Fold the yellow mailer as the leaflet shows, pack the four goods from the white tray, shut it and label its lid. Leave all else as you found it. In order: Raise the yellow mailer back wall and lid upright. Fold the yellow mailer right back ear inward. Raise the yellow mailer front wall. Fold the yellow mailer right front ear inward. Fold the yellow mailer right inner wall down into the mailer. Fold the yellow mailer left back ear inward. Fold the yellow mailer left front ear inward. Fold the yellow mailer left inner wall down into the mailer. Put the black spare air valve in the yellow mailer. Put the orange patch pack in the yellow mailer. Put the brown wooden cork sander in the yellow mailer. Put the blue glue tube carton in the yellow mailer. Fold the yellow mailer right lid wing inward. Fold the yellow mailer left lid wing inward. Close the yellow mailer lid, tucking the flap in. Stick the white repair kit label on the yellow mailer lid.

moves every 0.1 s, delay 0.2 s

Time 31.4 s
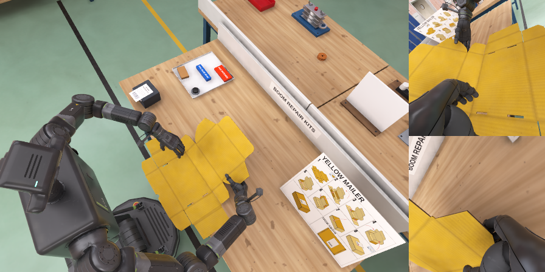C562 R538791350443516580559576527052t515514624i521580625m504581626r488581622l472583609e494754251 L463797386502600491406505533078t515500624i521407626m504407625r488406622l472406607e364745417

L479506532495476503500
L480507532496475502500
L480508531496475501500
L483513526497479501500
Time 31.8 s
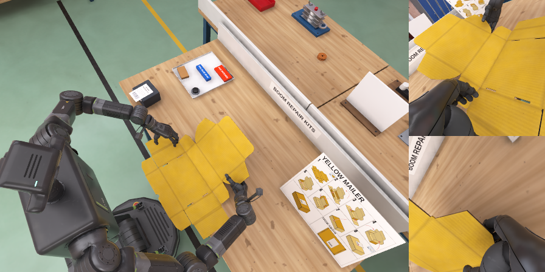C562 R538791350442516580559576527052t515514624i521580625m504581626r488581622l472583609e494754251 L455800399502598483400502499078t515500624i521407626m504407625r488406622l472406607e353740417

L488520517498486501500
L493524508499493501500
L497522502
L498519499
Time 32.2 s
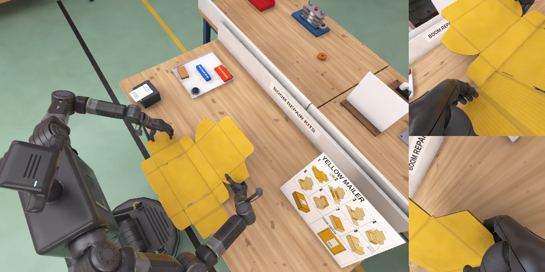C562 R538791350443516580559576527052t515514624i521580625m504581626r488581622l472583609e494754251 L450807407505598480403501478078t515500624i521407626m504407625r488406622l472406607e347740416

L498516497
L495517496
L495517497
Lm500497501
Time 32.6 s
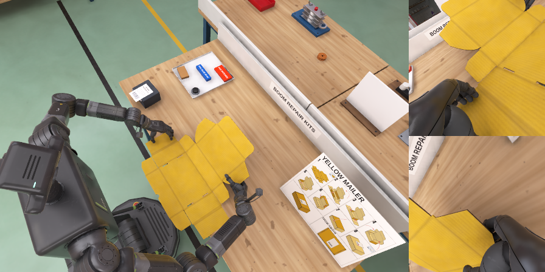C562 R538791349443516580559576528052t515514624i521580625m504581626r488581622l472583609e494754251 L450809407507598481403503477077t515500624i521407626m504409624r488407621l472406607e348742415

L495517497m499497502r500499500
L495517497498500502500m499496502
hold
Lt500499501m499495503
R501500502 Lr499499501
R502501502 Lm499494503
hold
R502501502 Lm499493502r500501500
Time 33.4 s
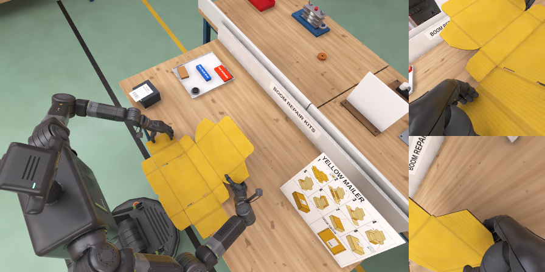C562 R538791349443516580559576528052t515514624i521580625m504581626r488581622l472583609e494754251 L450809407508598481403503477077t515500625i521407626m504409625r487405622l472406607e348742415

hold
Lm498492502
R500499501
R496493498503496494500 Lm498491502
R490486494506491488500 Lt501499500
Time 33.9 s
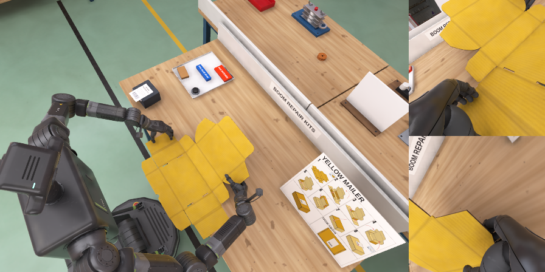C562 R538791349443516580559576528052t515514624i521580625m504581626r488581622l472583609e494754252 L450809407508598481403503477077t515500625i521407626m504409625r487406622l472406607e347742415

R486482490509488484500 Lm498490501
R484482489510487483500e494503478
R483485487511487483500 Lm498490501
R483486487511487484500
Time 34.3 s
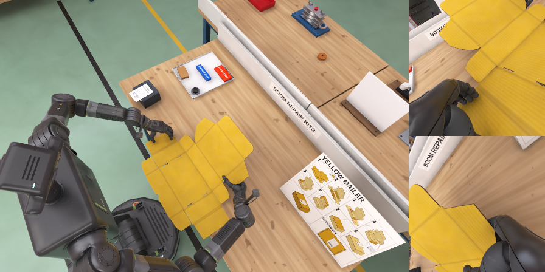C562 R534786346436518575566563541052t515514624i521581625m504581626r488581622l472583609e492755245 L450809407508598481403503477077t515499625i521407626m504408625r487406622l472406607e347742415

R482488486512487485500i500499500 Lm498490501
R481490486513487486500 Lt501501499
R479494485514488486500i500498500 Lm498489501r501500499
R479496484514489486500
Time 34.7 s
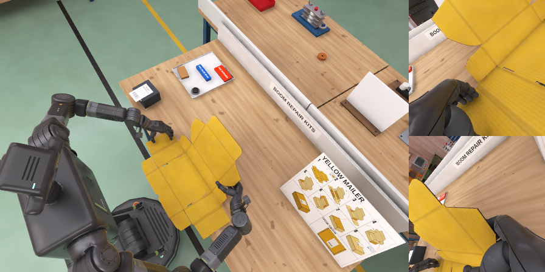C562 R526781339428522566568539562052t515514624i521581625m504581626r488581622l472583609e488758238 L450809407507598481403503477077t515499625i521407626m504408625r487406622l472406607e347742415

R480499485514489485500
R482501487513488485500 Lt502501501
R486504491512487486500 Lt502501501
R490507494510485486500i500498500 Lm499489502
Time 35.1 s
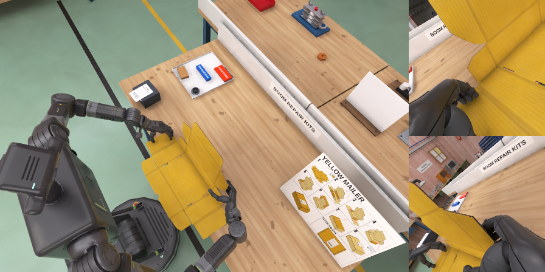C562 R517779332423525559563512577052t515514624i521581625m504581626r488581622l472583609e482762234 L450809407508598482403503477077t514499623i521407626m504407625r488406621l472406607e347742415

R493508497509485485500
R494509497509484485500 Lm499488502
R494510497510485486500
R495510498511485486500i500497500 Lm498487502
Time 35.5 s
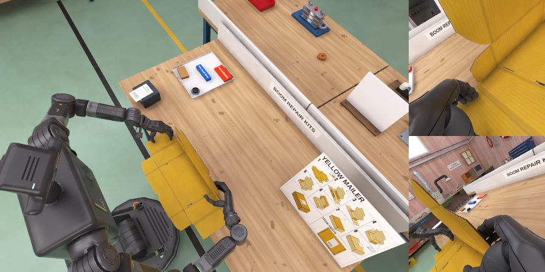C562 R513782329418533547546489588052t515514624i521581625m504581626r488581622l472583609e482763239 L450809407508598482403503477077t515499624i521407626m504408625r488406621l472406607e347742415

R495512498510485486500i500497501 Lt502502500
R495513498509485485500
R495514499506485484500 Lm498486501
R494515500503485484500
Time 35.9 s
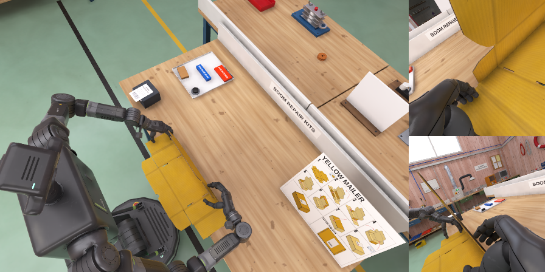C562 R511786327417543536523468592052t515514624i521580626m504581626r488581622l472583609e485762247 L450809407508598482403504477077t515499624i521407626m504408626r488406621l472406607e347742415

R495517500501485483500i499498499
R496518501500485482500
R498516503497488483500 Lm498485501
R498513504493491484500i500499500
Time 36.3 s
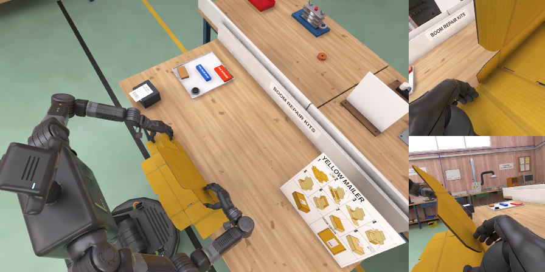C562 R508793325423560522496461592052t515514624i521580626m504581626r488581622l472583609e489759252 L450809407508598482403504477077t515499624i521407626m504408626r488406621l472406607e347742415

R497510504487494485500 Lm497484500
R496509504484497486500
R497509504485499489500e505494493 Lt502503500
R499511503489499492500
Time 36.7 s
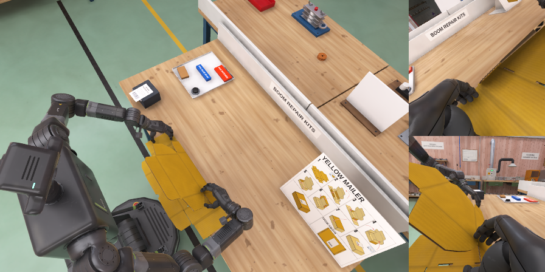C562 R507798326436577505477475594052t515514624i521580625m504581626r488581622l472583609e490757252 L450809407508598482403504477077t515499624i521407626m504408625r488406621l472406607e347742415

R499514502493499496500
R498516501
R498515499i499497500
R497513499 Lm498488501
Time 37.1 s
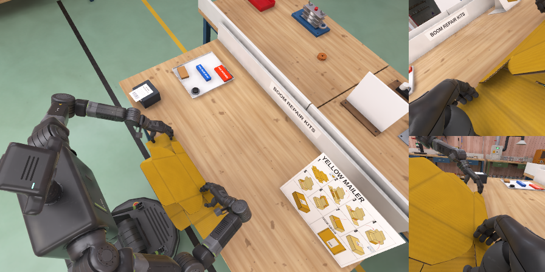C562 R507801326444583496475488596053t515514624i522582625m504581626r488581622l472583609e492756252 L450809407508598482403503477079t515499624i521407626m504404625r488406621l472406607e348742415

Ri499496500 Lt503504501
Ri498495500 Lm498489501
Lt503504500
R498508498 Lm498491500
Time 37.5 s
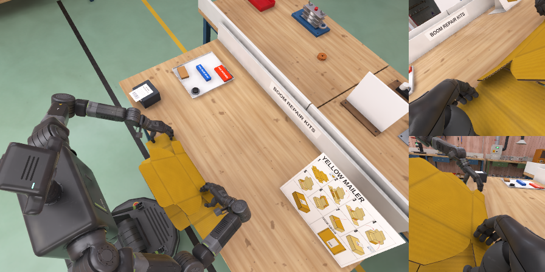C562 R507802327444583496475487596053t515514624i522582625m504581625r488581622l472583609e492756252 L450809407508598481403503477079t515499625i521407626m504404626r488406621l472406607e348742415

Ri499495500m499499501
Lm499492500
Lm499493501
Ri500495500 Lt502504499m499494501
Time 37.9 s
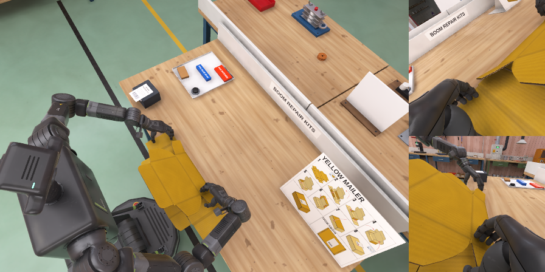C562 R507802327444583496475487596052t515514624i520581625m505581625r488581622l472583609e491756252 L450809407507598481403503477080t515499625i521407626m504403625r488406621l472406607e348742415

Lm499495501
hold
Lm499496501
Lm498497501
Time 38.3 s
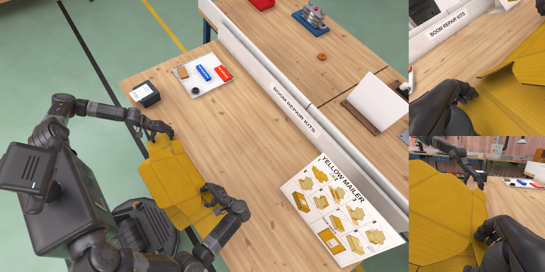C562 R507802327444583496475488596052t515514624i520581625m504581625r488581622l472583609e491756252 L450809408508598481403503477080t515500624i521407626m504403625r488406621l472406607e348742415

Rm499498501
Lm498498501
Ri500495500 Lm499498502
Lm499499502
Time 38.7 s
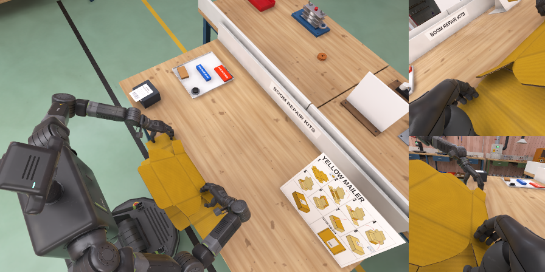C562 R507802327444583496475488596052t515514624i521581625m504581625r488581622l472583609e491756252 L450809408508598481403503477080t515500624i521407626m504404625r488406621l472406607e348742415

Lt501502500
R498506498498500500500i501495499 Lm499500502
Rm498498501
Lm499501502
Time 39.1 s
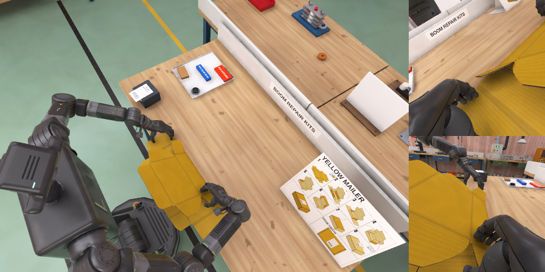C562 R507803327444583496475488596052t515514624i521580626m504581625r488581622l472583609e491756252 L450809408508598481403503477080t515501624i521407626m504404625r488406621l472406607e348742415

Lt501501500
Ri500497500
Ri500498500m500498501 Lt501500500m499502502
hold
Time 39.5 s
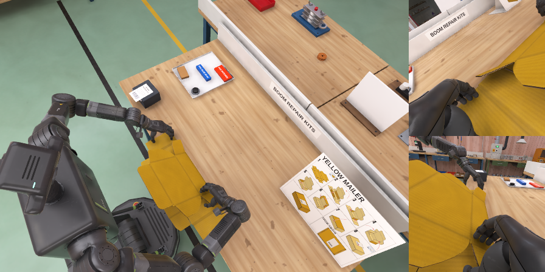C562 R507803327444583496475488596051t515514624i521578625m503581625r488581622l472583609e491756252 L450809408508598481403504477081t515501624i521407626m504404625r488406621l472406607e348742415

R499506499i500499500
Lt501499500m499503502
Ri499499500
Ri499500500m500497500 Lm499504502
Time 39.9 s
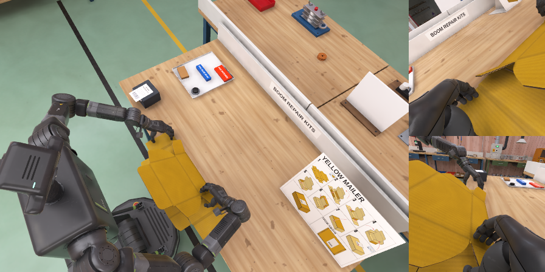C562 R507803327444583496475488596051t515514624i522578625m504581625r488581622l472583609e491756252 L450809408508598482403504477081t515501624i521407626m504404625r488406621l472406607e348742414

Lt501498501
hold
Ri500501500 Lt500498501m499505502
Ri500501501 Lt500497501
hold
Ri500502501 Lm499506501
Rm500496500
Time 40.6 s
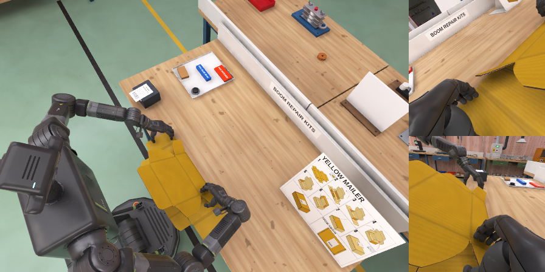C562 R507803326444583496475488596051t515514624i521579625m504581625r488581622l472583609e491756252 L450809408508598482403504477080t515501624i521407626m504405625r488406621l472406607e348742415

Lt500496500
Lm499507501
Ri499502500
Lt500495500
R498505499m499495500 Lm499508502
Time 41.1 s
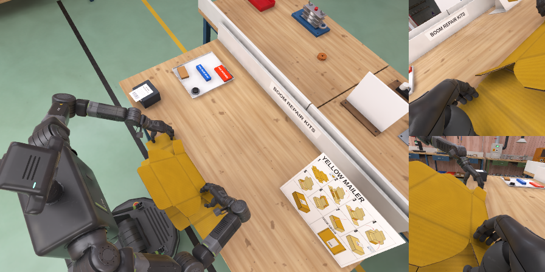C562 R507803326444583496475488596052t515514624i521580626m504581625r488581622l472583609e491756252 L450809408508598481403504477081t515502624i521407626m504405625r488406621l472406607e348742414

Lt500494501
Ri501499499
Lt500494501m499509502
Lt500493501
Lm499510502
Rm500495500
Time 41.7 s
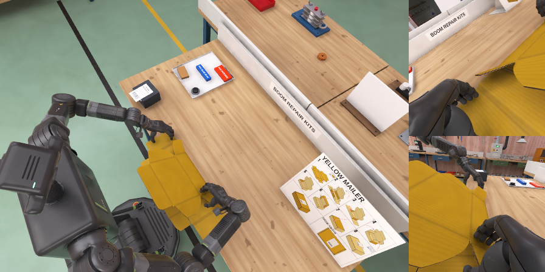C562 R507803327444583496475488596052t515514624i521580625m504581625r488581622l472583609e491756252 L450809408508598482403504477081t515501624i521407626m504405625r488406621l472406607e348742414

hold
Lt500492501m499511501
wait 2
Lt500491501
Lm500512501
Rm500495501
Lt500490501
hold
Lt500489501m499513500
hold
Lt500488501
hold
Lm499514501
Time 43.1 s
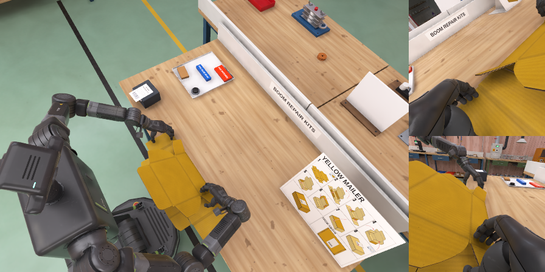C562 R507803327444583496475488596052t515514624i521580625m504581626r488581622l472583609e491756252 L450809408508598481403503477081t515502624i521407626m504405625r488406621l472406607e348742415

Lt500487502
hold
Lm500515501
Lt500487501
Lm500516501
Lt500486501
Rm499495499 Lt499486500
hold
Lm499517500
Lt499485500
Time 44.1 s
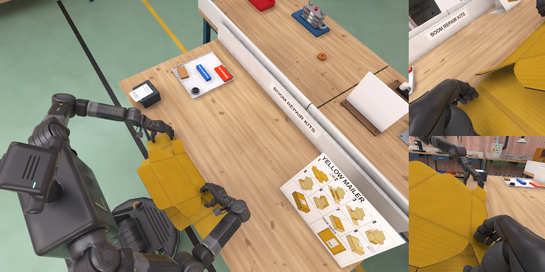C562 R507803327444583496475488596052t515514624i521580625m504581625r488581622l472583609e491756252 L450809408508598481403504477080t515501624i521407626m504405625r488406621l472406607e348742415

hold
Lm500517500
Rm500495500
Rm500495501 Lt499485501
hold
Lt499485501m500514501
Lt499484501
hold
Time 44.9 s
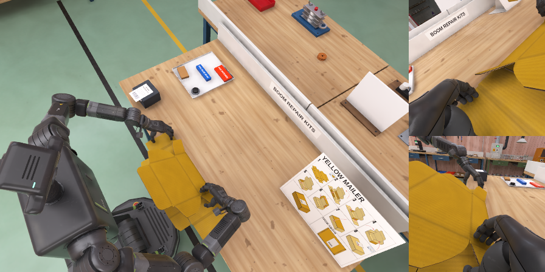C562 R507803327444583496475488596052t515514624i521580625m504581625r488581622l472583609e491756252 L450809408508598481403503477077t515500624i521407626m504409625r488406621l472406607e348742414

Lm499512501
Lm499511502
Lt500488501m499510502
Lt500490501m499509502
Lm499508501
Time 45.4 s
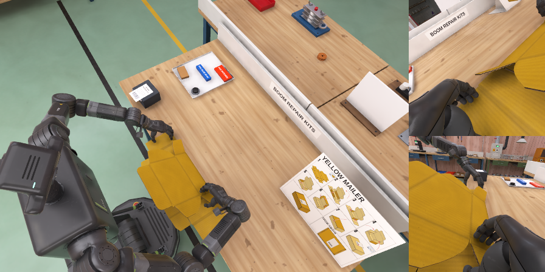C562 R507803327444583496475488596052t515514624i521580625m504581625r488581622l472583609e491756252 L450809408508598481403503477072t514496625i521407626m504410625r488406621l472406607e348742415

Lt501494500m499507500
Lt501497500m499506500
Lt501500500m499505500
Lt501502500m499504501
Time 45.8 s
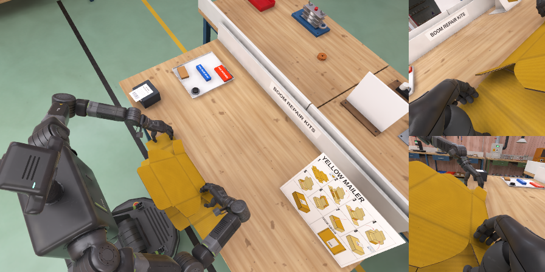C562 R507803326444583496475488596052t515514624i521580625m504580625r488581622l472583609e491756252 L450809408508598481403503477067t514491625i521407626m504411626r488406621l472406607e348742415

Lt501503500
Lt501505500m499503501
Lt502506500m499502501
Rm500495500 Lt502508500m500501501
Lt502509500m500500502
Lt502511500m499499502
Lt502512499m499497501
Lt502514499m499496501
Lt502515498m499495501
Lt502517498m499494501
Lt502516498m499493502
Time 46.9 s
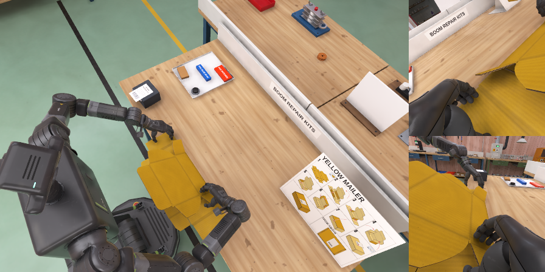C562 R507803327444583496475488596052t515514624i521580625m505580625r488581622l472583609e491756252 L451809408507598481403503477068t515492625i521407626m504412625r488406621l472406607e348742415

R499502498499500501500m499495500 Lt501514498m499493502
R500495497503500504500 Lt499509498m499493502
R502489497508501508500 Lt498504499m498493502
R504487497514501512500 Lt498501500
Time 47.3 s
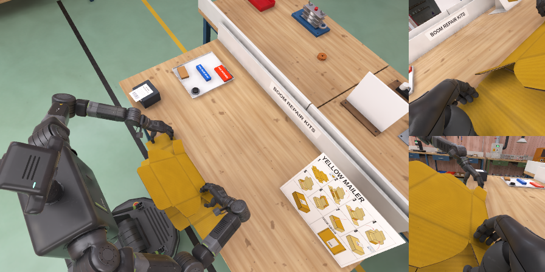C562 R507803326444583496475488596051t515514624i521580625m504580625r488581622l472583609e491757251 L450810407509598481403504477084t517507624i521407626m504409624r488406621l472406607e347742414

R505488498515502514500m500499500 Lt498499500m498492502
R505489499513505515500 Lt498498500
R505487500508509516500m500502500 Lt498497501m499491503
R505485500503512518500i500500501m501504500 Lt497495501
